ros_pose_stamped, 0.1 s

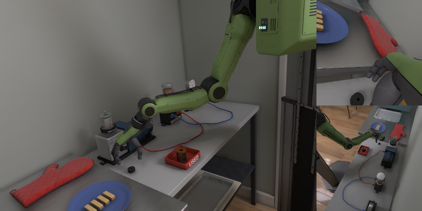R 603 -224 64, 0 0 -100, 98 -18 0, 68, tips 15 5 124, 24 88 125, 7 89 125, -10 40 66. Base. Camera 696 637 560, -26 -91 -32, -94 31 -13
pose: {position: {x: 0.6026, y: -0.2242, z: 0.0640}, orientation: {x: -0.767, y: -0.642, z: 0.001, w: 0.000}}
gripper: {position: 0.0681}
thumb: {thumb_x: 0.0155, thumb_y: 0.0054, thumb_z: 0.1243}
index: {index_x: 0.0241, index_y: 0.0885, index_z: 0.1254}
middle: {middle_x: 0.0067, middle_y: 0.0886, middle_z: 0.1253}
ring: {ring_x: -0.0100, ring_y: 0.0401, ring_z: 0.0658}
base: {forward: 0.0000, left: 0.0000, turn_left: 0.000}

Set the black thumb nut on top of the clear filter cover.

pose: {position: {x: 0.6023, y: -0.2247, z: 0.0590}, orientation: {x: -0.768, y: -0.641, z: 0.001, w: 0.000}}
gripper: {position: 0.0669}
thumb: {thumb_x: 0.0155, thumb_y: 0.0079, thumb_z: 0.1243}
index: {index_x: 0.0241, index_y: 0.0866, index_z: 0.1254}
middle: {middle_x: 0.0067, middle_y: 0.0867, middle_z: 0.1253}
ring: {ring_x: -0.0100, ring_y: 0.0399, ring_z: 0.0655}
